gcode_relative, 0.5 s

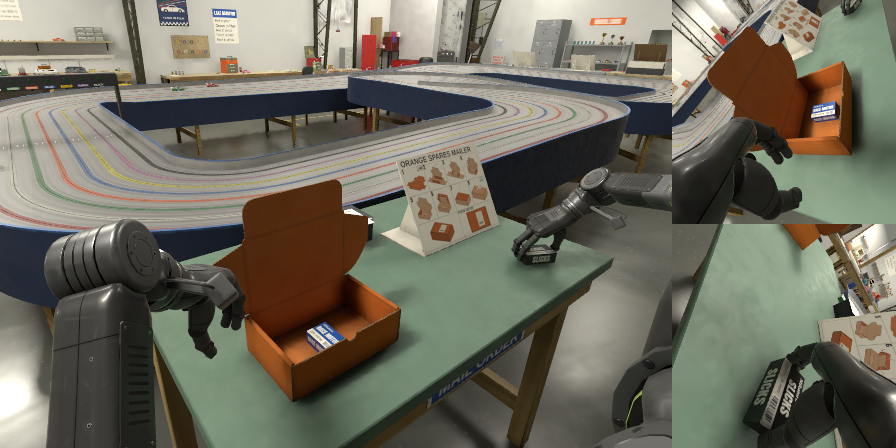R 433 -636 28, 23 -14 -96, 51 86 0, 79, tips 15 -1 125, 24 93 125, 7 94 126, -10 42 57, -21 41 52. L 495 210 170, 7 -11 -99, -54 83 -13, 36, tips 15 -21 125, 24 -72 126, 7 -72 125, -10 -40 66, -22 -39 60. Base. Camera 64 376 534, 69 -59 -42, -65 -76 1

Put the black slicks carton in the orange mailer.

T1 G91 G1 X8.3 Y46.5 Z81.8 A-0.1 B0.0 C-4.8 S64.6
T2 G91 G1 X0.0 Y0.1 Z0.0 A0.0 B0.0 C0.0 S36.3
